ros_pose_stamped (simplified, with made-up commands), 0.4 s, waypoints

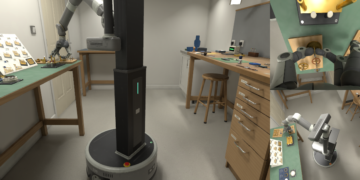R 703 0 927, 7 3 -100, 86 51 8, 2, tips 0 -15 157, 30 115 165, 0 9 159, -30 115 165. Base. Camera -832 959 1130, 56 -77 -30, -81 -59 0
pose: {position: {x: 0.7027, y: 0.0005, z: 0.9270}, orientation: {x: 0.496, y: 0.868, z: 0.030, w: 0.023}}
gripper: {position: 0.0016}
thumb: {thumb_x: 0.0000, thumb_y: -0.0155, thumb_z: 0.1572}
index: {index_x: 0.0303, index_y: 0.1150, index_z: 0.1647}
middle: {middle_x: 0.0000, middle_y: 0.0095, middle_z: 0.1591}
ring: {ring_x: -0.0303, ring_y: 0.1150, ring_z: 0.1647}
base: {forward: 0.0000, left: 0.0000, turn_left: 0.000}

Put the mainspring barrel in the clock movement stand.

pose: {position: {x: 0.6818, y: 0.0383, z: 0.9847}, orientation: {x: 0.355, y: 0.934, z: 0.034, w: 0.019}}
gripper: {position: 0.0000}
thumb: {thumb_x: 0.0000, thumb_y: -0.0116, thumb_z: 0.1554}
index: {index_x: 0.0303, index_y: 0.1021, index_z: 0.1733}
middle: {middle_x: 0.0000, middle_y: 0.0027, middle_z: 0.1562}
ring: {ring_x: -0.0303, ring_y: 0.1021, ring_z: 0.1733}
